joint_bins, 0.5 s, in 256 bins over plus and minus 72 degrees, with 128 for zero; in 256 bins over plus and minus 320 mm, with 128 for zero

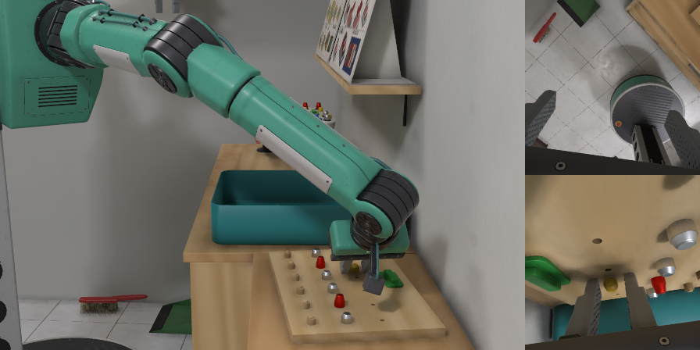R joints 65 88 -116 42 -11 86 46, 320 -801 30, 32 62 -71, -89 46 0, 25. L joints 143 53 -125 93 120 -98 33, 552 371 437, 0 0 -100, 0 -100 0, 110. Torso joints 607. Base. Camera -349 -1546 431, 53 81 -24, 84 -55 0

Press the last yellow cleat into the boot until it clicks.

129 129 129 129 127 128 129 0 128 128 128 128 128 128 128 255 128 128 128 128
